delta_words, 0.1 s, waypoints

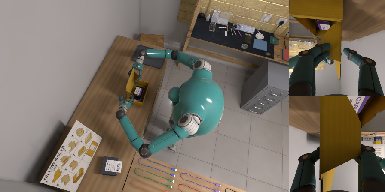R -41 1341 869, -30 46 -84, 95 4 -32, 33, tips 0 -25 146, 12 24 147, -12 24 147. L -85 1345 707, 14 47 87, -98 -3 17, 33, tips 0 26 145, 12 -24 147, -12 -25 147. Base. Camera 1510, 3 88 47, 100 -4 0

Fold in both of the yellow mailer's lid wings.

R right 0 close 1t500500500i500500500m500501500 L near 1 close 1i500500500m500498501 B499500500
